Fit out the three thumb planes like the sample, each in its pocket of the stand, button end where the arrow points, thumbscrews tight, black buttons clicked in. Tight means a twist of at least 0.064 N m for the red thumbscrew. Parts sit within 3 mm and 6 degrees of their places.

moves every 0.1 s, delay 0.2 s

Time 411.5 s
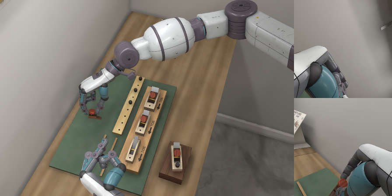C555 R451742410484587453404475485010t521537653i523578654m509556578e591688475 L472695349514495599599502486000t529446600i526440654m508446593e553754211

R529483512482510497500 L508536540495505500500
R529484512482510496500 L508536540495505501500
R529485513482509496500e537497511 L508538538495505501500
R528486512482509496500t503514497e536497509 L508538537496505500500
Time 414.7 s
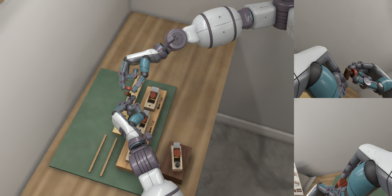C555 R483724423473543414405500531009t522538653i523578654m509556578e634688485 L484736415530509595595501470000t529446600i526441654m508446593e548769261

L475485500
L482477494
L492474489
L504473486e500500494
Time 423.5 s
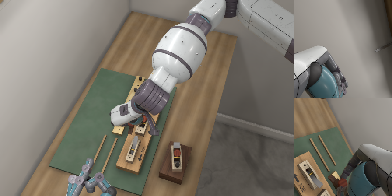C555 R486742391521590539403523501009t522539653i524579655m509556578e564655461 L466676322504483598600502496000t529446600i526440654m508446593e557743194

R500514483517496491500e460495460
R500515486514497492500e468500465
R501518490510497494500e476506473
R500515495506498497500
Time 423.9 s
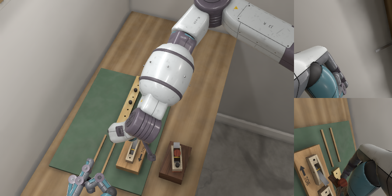C555 R486747385530575559406535503009t522539653i524579655m509556578e548654446 L466676322504483598600502496000t529446600i526440654m508446593e557744194

R500513499
R500507500
R501503500500500500500
hold
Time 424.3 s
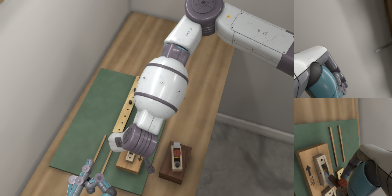C555 R486752384531571564407537503009t522539653i524579655m509556578e545657442 L466675322504483598600502496000t529446600i526440654m508446593e557744194

R500500500
hold
hold
R501502500499501500500
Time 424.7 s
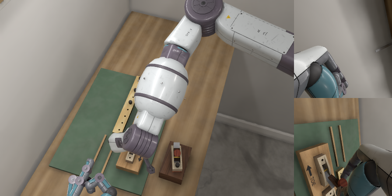C555 R486752384531571564407537503009t522539653i524579655m509556578e544657442 L466676322504483598600502496000t529446600i526440654m508446593e557744194

R501504499
R501506499
R500505500
R499503501
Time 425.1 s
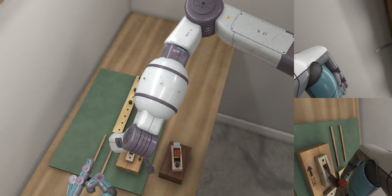C555 R487754384531571563407537504009t522539653i524579655m509556578e544658442 L466676322504483598600502496000t529446600i526440654m508446593e557744194

R498501501
hold
R499500500
R500501500501500504500
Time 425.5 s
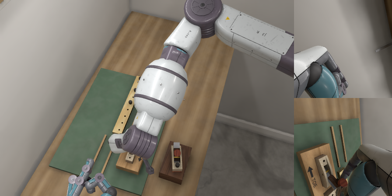C555 R486754384531571563407537504009t522539653i524579655m509556578e544658442 L466675322504483598600502496000t529446600i526440654m508446593e557744194

R503501499502500507500
R505502499503500509500
R506503498503500509500
R505504498502500508500e499500498
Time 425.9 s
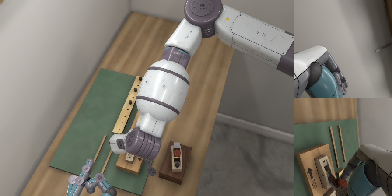C555 R487755384526572564405530505009t522539653i524579655m509556578e545659442 L466676322504483598600502496000t529446600i526440654m508446593e557744194

R504503498502500506500
R501501498
R501503498
R499504498
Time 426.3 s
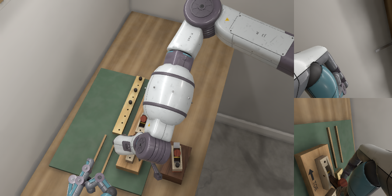C555 R488756383519572566402521506009t522539653i524579655m509556578e544659441 L466676322504483598600502496000t529446600i526440654m508446593e557743194

R499505497
R499505496
R499504496
R499504497
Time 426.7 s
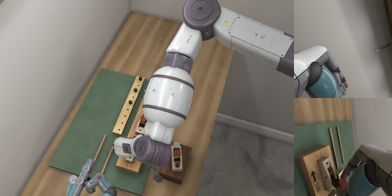C555 R488758382520572566402521506009t522539653i524579655m509556578e543661440 L466676322504483598600502496000t529446600i526440654m508446593e557743194

R499504497
R499503497
R499503497
R499503498
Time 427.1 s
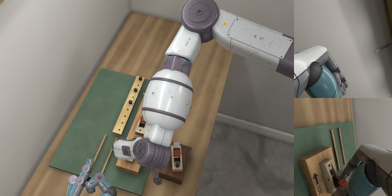C555 R487759381520572566402521506009t522539653i524579655m509556578e542662439 L466676322504483598600502496000t529446600i526440654m508446593e557743194

R499503498
R499503497
R499503497
R499503498
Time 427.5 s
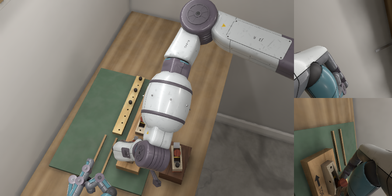C555 R487760380520572566402521506009t522539653i524579655m509556578e542663438 L466675322504483598600502496000t529446600i526440654m508446593e557743194

hold
hold
R500500500
hold
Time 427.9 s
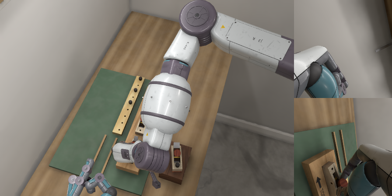C555 R487761379520572566402521506009t521538653i524579655m509556578e541663437 L466675322504483598600502496000t529446600i526440654m508446593e557743194

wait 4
Rt503517495i503482494m500499501
R500502501t504524492i504475491
R501503501500501501500t504525492i504474491
R501503501501504504500t503526491
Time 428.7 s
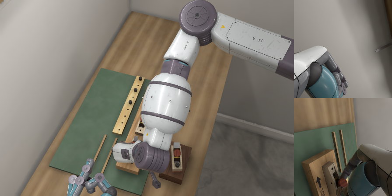C555 R487761379520572566402521506008t522538653i524578655m509556579e541663437 L466675322504483598600502496000t529446600i526440654m508446593e557743194

R500503502503508507500
R500503502503510509500
R500503501503510509500
R500502502503510509500
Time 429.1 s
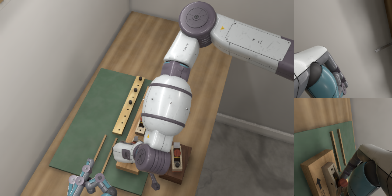C555 R487761379519572566402513515008t520539653i523578655m509555579e540666435 L466676322504483598600502496000t529446600i526440654m508446593e557743194

R500502502503510509500
R500502502503508507500t507526491
R500503502503506506500
R500502502503506505500
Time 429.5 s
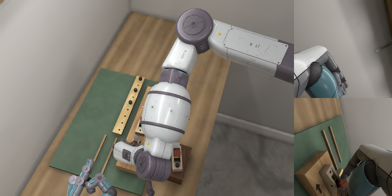C555 R487761379520573566404501527008t519539653i523578655m509555579e538670432 L466676322504483598600502496000t529446600i526440654m508446593e557743194

R500502502502506505500
R500502502502506505500
R500503502502506505500
R500503502502506505500
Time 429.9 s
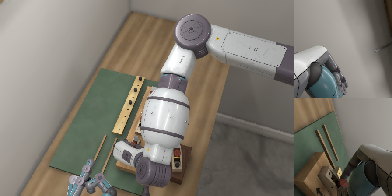C555 R487761379520572566407493536008t520539653i523578655m509555579e537672430 L466676322504483598600502496000t529446600i526440654m508446593e557743194

R500502502502506506500
R500502502502506506500
R500502502502505505500
Rt508526491
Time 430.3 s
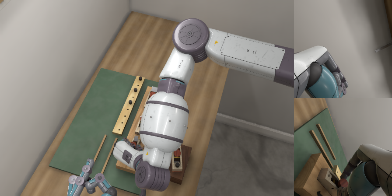C555 R487761379519572566410486542008t519539652i523578655m509555579e537675428 L466676322504483598600502496000t529446600i526440654m508446593e557743194

hold
hold
R500500500500500500500
hold
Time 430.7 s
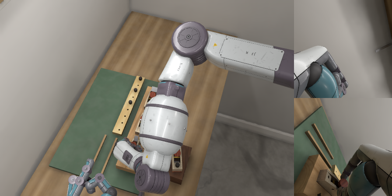C555 R487761379519572567412482544008t519539652i523578655m509555579e536676427 L466675322504483598600502496000t529446600i526440654m508446593e557743194

Rt509526491
hold
hold
R500500500
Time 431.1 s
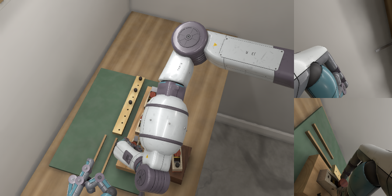C555 R487761379519572567412482544008t520539653i523578655m509555579e536676427 L466675322504483598600502496000t529446600i526440654m508446593e557743194

hold
hold
hold
Rt505517495i502484495
Rt501504499i500496499
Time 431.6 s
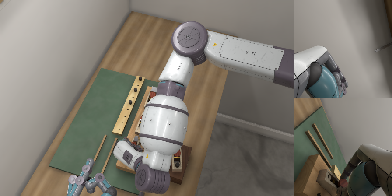C555 R487761379519572567412482544008t520539653i523578655m509555579e536676427 L466675322504483598600502496000t529446600i526440654m508446593e557743194

Rt500499500i500501500
hold
Rt501500500i500501500
Rt501500500
Rt501497500i500503500
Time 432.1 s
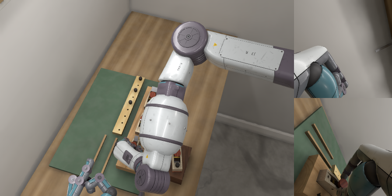C555 R487761379519572567412482544012t520536653i523580655m509555579e536676427 L466675322504483598600502496000t529446600i526440654m508446593e557743194

hold
Rt500497500
Rm500499505
Rt501499500m500498509
Rm500498509
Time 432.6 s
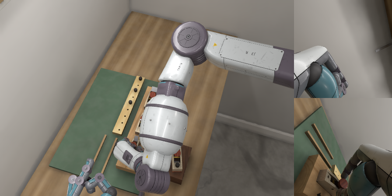C555 R487761379519572567412482544016t520533653i523583655m509555582e536676427 L466676322504483598600502496000t529446600i526440654m508446593e557743194

Rm500500508
Rm500502504
Rm500500503
Rm500500502
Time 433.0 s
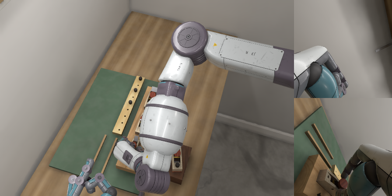C555 R487761379519572567412482544015t521533653i523583655m509554590e536676427 L466676322504483598600502496000t529446600i526440654m508446593e557743194

R499499500e497493497
R499496499500501500500e495487494
R498490496e494483493
R498486494e495483494
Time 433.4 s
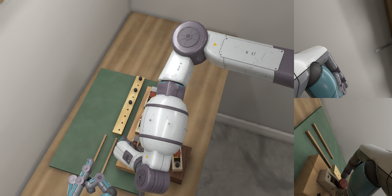C555 R487761379519572567412482545015t521533653i523583655m509554592e535674426 L466676322504483598600502496000t529446600i526440654m508446593e557743194

R499486496e496486496
R499489498e498489498
hold
R500498500
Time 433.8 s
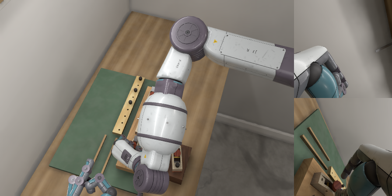C555 R486755377520572567413482545015t521533653i523583655m509554592e534668425 L466676322504483598600502496000t529446600i526440654m508446593e557744194

hold
R500500500
Ri499501500
Rt500493502i499510502
Rt499478503i498525502
Rt500468501i499538499
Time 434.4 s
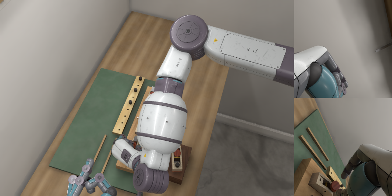C555 R486755377520572567413482545018t521532653i523585655m509554592e534667425 L466676322504483598600502496000t529446600i526440654m508446593e557743194

Rt501465498i500535496
Rt501474497i500522496
Rt500483497
Ri500503499
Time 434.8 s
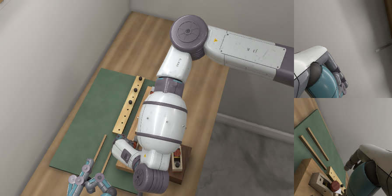C555 R486755377520572567413482545071t522498654i522624654m509554592e534667425 L466676322504483598600502496000t529446600i526440654m508446593e557743194

hold
R500497500t500503501i500497501
R500490500t500507501i500494501e499490500
R500478500t500510501i500491501e499478500
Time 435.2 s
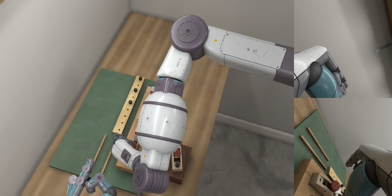C555 R486755377520572567413482545084t521487652i522627653m509554592e534667425 L466676322504483598600502496000t529446600i526440654m508446593e557743194

R500463500t500511500i500490500e500464500
R500451499t500511500i500490500e502455500
R500444499t500511500i500490500e504450500
R500444501t500511500i500490500e507447501
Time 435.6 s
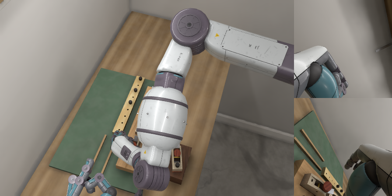C555 R486744377519572567412482545067t522498653i522616655m509554592e534654425 L466675322504483598600502496000t529446600i526440654m508446593e557743194

R500448506498500500500t500510498i500490495e513452508
R499456515495499500500t501510492i501489489e521464522
R499470531490498500500t502511485i502490485e533479543
R499484545485498501500t502510482i502491485e545491559
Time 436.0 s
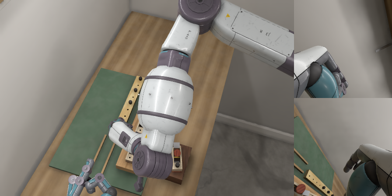C555 R486722378518573565412482545046t522512652i522602652m509554592e539635429 L466675322504483598600502496000t529446600i526440654m508446593e557743194

R499492556482497502500t501507487i502491491e557499568
R499496559481496503500t501507494i502491496e566504569
R499498560480495503500t500508498e572511566
R499498559480495504500t500509500i501495500e575515559
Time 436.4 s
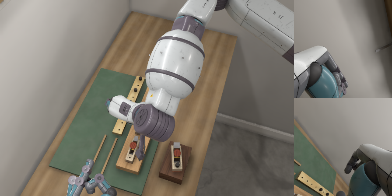C555 R485715396515586550411490544028t524524634i525590635m509554592e561633454 L466676322504483598600502496000t529446600i526440654m508446593e557743194

R499499559480495504500i500496500e576518552
R499500559481494505500t500498500i500499500e574520543
R498501559481494505500t501501498i501495498m500500499e570522535
R498505555482495505500t500498500i500499500m500500501e562522527
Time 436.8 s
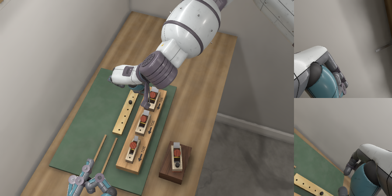C555 R484715422507597522407498538015t524533634i526583635m509554592e590640476 L466676322504483598600502496000t529446600i526440654m508446593e557743194

R499516545485496505500t500503500e547521518
R499531531489497504500t500502500i500498500m499500500
R499544516t499500500i500501500m500501500
R499554506t500501500e498523501
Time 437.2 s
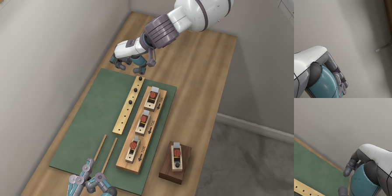C555 R484721439501600502405500532014t524533633i526581635m509554593e609648484 L466675323504483598600502496000t529446600i526440654m508446593e557743194

R499560500e492523499
R499559500t500502500e492524499
R501560500t500501500e490526498
R501559500e490526497
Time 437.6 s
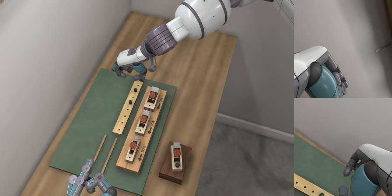C555 R483740441500600501405500532014t524534633i526582635m509555593e607657484 L466675322504483598600502496000t529446600i526440654m508446593e557743194

R500555500e490525496
R500547500500500500500e491522496
R500536500e493517497
R500521500
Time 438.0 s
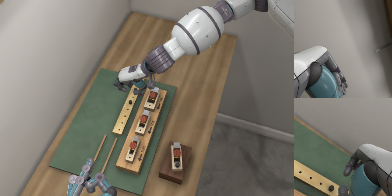C555 R483763441500600501405500532014t524535633i526582635m509555593e603667482 L466675322504483598600502496000t529446600i526440654m508446593e557743194

R500509500
hold
hold
hold
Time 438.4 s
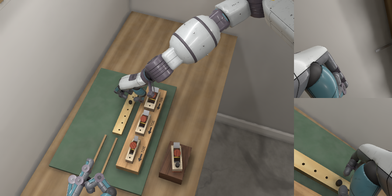C555 R483771441500600501405500532014t524535633i526582635m509555593e602670482 L466675322504483598600502496000t529446600i526440654m508446593e557743194

R500504500
R499507499499500500500
R498509498
R498509498
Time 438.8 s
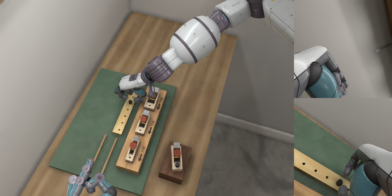C555 R483772441500600501405500532014t524535633i526582635m509555593e601671481 L466676322504483598600502496000t529446600i526440654m508446593e557743194

R499508499
R500505500
R500504500
hold
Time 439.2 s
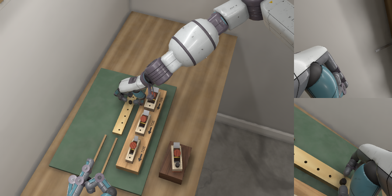C555 R482775440501600500405501532014t524534633i526582635m509555593e600672481 L466675322504483598600502496000t529446600i526440654m508446593e557743194

hold
hold
Rt501501500i500499500
Rt500505500i500496500
hold
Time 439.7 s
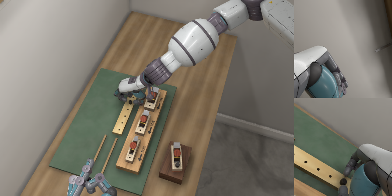C555 R482775440501600499405501532014t524535633i526582635m509555593e600672481 L466676322504483598600502496000t529446600i526440654m508446593e557743194

Ri500496500
Ri501496500
Ri501496500
Rt501502500i501496500
